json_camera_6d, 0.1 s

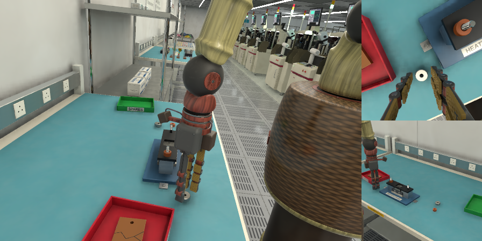R 12 165 575, -12 91 39, 46 -29 84, 42. Camera 1257, 11 -92 -38
{"arm": {"position": [0.012, 0.165, 0.575], "rotation": [-0.880, -0.277, 0.386, 0.460, -0.294, 0.837], "gripper": 0.042}}

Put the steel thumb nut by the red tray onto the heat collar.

{"arm": {"position": [0.011, 0.174, 0.579], "rotation": [-0.880, -0.277, 0.387, 0.461, -0.294, 0.837], "gripper": 0.023}}
